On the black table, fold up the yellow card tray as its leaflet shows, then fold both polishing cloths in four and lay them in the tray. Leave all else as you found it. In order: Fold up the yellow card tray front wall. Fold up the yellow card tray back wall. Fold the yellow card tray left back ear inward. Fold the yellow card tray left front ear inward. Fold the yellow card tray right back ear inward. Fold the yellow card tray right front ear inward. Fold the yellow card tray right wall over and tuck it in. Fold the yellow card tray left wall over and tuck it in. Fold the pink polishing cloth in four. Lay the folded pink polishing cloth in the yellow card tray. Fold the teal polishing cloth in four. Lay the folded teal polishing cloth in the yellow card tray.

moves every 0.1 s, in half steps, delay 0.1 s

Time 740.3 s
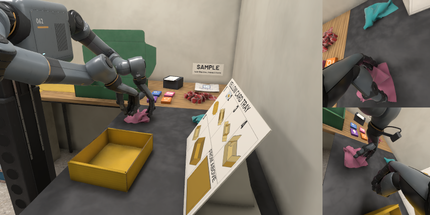C521 R467587458500600500577500564000t517542622i524553625m506550624r487551621e415520360 L476605497457589484416455470083t516503623i528404625m506403625r483404621e426551575

L483500494
L483500494
L483500494
L483502494
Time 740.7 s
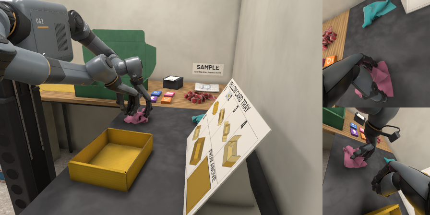C521 R467587458500600500577500564000t517542622i524553625m506550624r487551621e415520360 L473605496458589485416455470083t516503623i528404625m506403625r483404621e425552575

L483502494
L483500494
L485500494
L485500494
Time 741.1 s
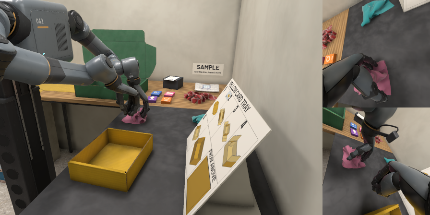C521 R467587458500600500577500564000t517542622i524553625m506550624r487551621e415520360 L469605495457589484416455470083t516503623i528404625m506403625r483404621e424553575

L485500494
L489500496
hold
hold
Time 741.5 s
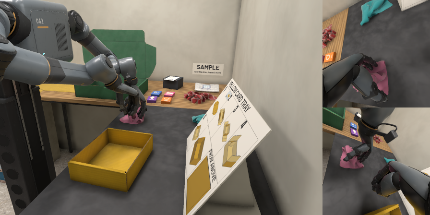C521 R467587458500600500577500564000t517542622i524553625m506550624r487551621e415520360 L466605494457589485416455470083t516503623i528404625m506403625r483404621e423553575

hold
hold
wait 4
L507502503
L515502506
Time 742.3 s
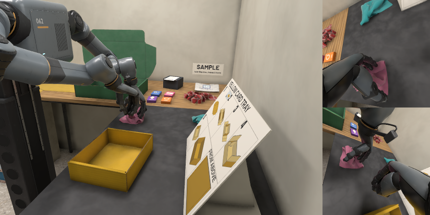C521 R467587458500600500577500564000t517542622i524553625m506550624r487551621e415520360 L466605494457589484416455470083t516503623i528404625m506403625r483404621e423553575

L519500507
L519498507
L519498507
L519500505
